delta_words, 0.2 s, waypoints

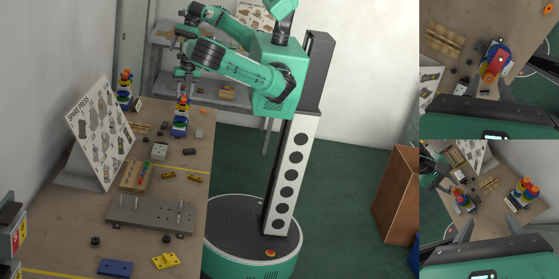R -39 669 2147, -28 82 -51, -88 0 48, 73. L 10 785 1907, 0 100 0, 97 0 26, 42. Base. Camera 1771, 7 46 89, 99 -15 0

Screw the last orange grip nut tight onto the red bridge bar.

R right 0 L up 18 ccw 10 B500500500
